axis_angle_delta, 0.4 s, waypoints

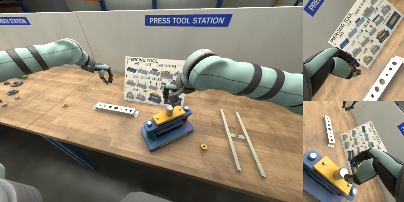R 457 32 223, 2 -2 -100, 78 62 0, 31, tips 13 19 104, 20 63 105, 5 64 105. L 543 363 223, 0 0 -100, -97 26 0, 5, tips 13 -30 105, 20 -48 105, 5 -48 105. Base. Camera 142 23 517, 70 20 -68, 24 -97 -3

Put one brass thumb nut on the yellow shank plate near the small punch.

right position: 0.0 0.0 0.0; gripper: 3.7; thumb: 0.0 -0.5 0.1; index: 0.0 0.1 0.0; middle: 0.0 0.1 0.1
left position: 0.0 0.0 0.0; gripper: 0.5; thumb: 0.0 0.1 0.0; index: 0.0 -0.1 0.1; middle: 0.0 0.0 0.1
base: 0.0 0.0 0.0
